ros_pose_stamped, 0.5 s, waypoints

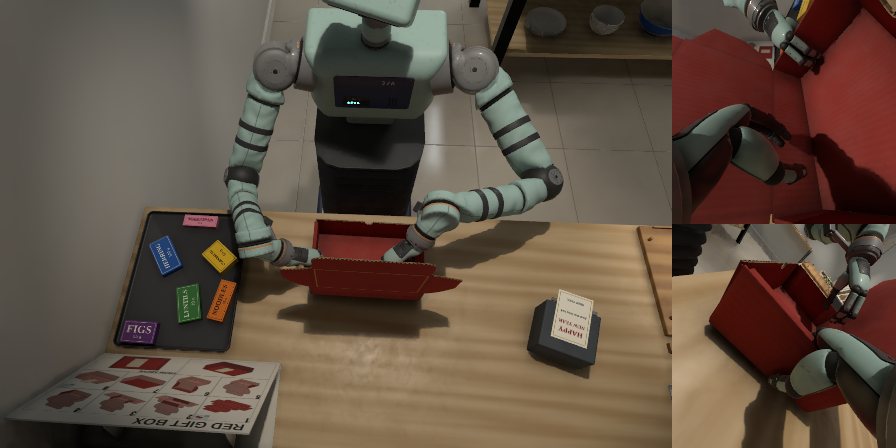R 488 -130 883, 0 9 -100, 0 100 9, 5, tips 13 33 104, 18 51 105, 3 52 104. L 520 68 935, 32 5 -95, -46 88 -11, 35, tips 13 -16 105, 18 -63 105, 4 -63 105. Base. Camera 870 -21 1924, -43 -5 -90, -6 100 -3
right_pose: {position: {x: 0.4885, y: -0.1302, z: 0.8831}, orientation: {x: 0.000, y: 0.999, z: 0.046, w: 0.001}}
right_gripper: {position: 0.0052}
right_thumb: {thumb_x: 0.0133, thumb_y: 0.0334, thumb_z: 0.1037}
right_index: {index_x: 0.0176, index_y: 0.0508, index_z: 0.1048}
right_middle: {middle_x: 0.0030, middle_y: 0.0517, middle_z: 0.1040}
left_pose: {position: {x: 0.5202, y: 0.0677, z: 0.9354}, orientation: {x: -0.244, y: 0.956, z: -0.018, w: 0.162}}
left_gripper: {position: 0.0346}
left_thumb: {thumb_x: 0.0126, thumb_y: -0.0158, thumb_z: 0.1046}
left_index: {index_x: 0.0176, index_y: -0.0629, index_z: 0.1054}
left_middle: {middle_x: 0.0038, middle_y: -0.0631, middle_z: 0.1053}
base: {forward: 0.0000, left: 0.0000, turn_left: 0.000}

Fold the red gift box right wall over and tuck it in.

right_pose: {position: {x: 0.4833, y: -0.1299, z: 0.9032}, orientation: {x: 0.000, y: 0.999, z: 0.045, w: 0.001}}
right_gripper: {position: 0.0169}
right_thumb: {thumb_x: 0.0133, thumb_y: 0.0244, thumb_z: 0.1041}
right_index: {index_x: 0.0176, index_y: 0.0588, index_z: 0.1050}
right_middle: {middle_x: 0.0029, middle_y: 0.0593, middle_z: 0.1042}
left_pose: {position: {x: 0.5152, y: 0.0675, z: 0.9541}, orientation: {x: -0.244, y: 0.956, z: -0.018, w: 0.162}}
left_gripper: {position: 0.0402}
left_thumb: {thumb_x: 0.0127, thumb_y: -0.0127, thumb_z: 0.1045}
left_index: {index_x: 0.0176, index_y: -0.0655, index_z: 0.1053}
left_middle: {middle_x: 0.0038, middle_y: -0.0657, middle_z: 0.1052}
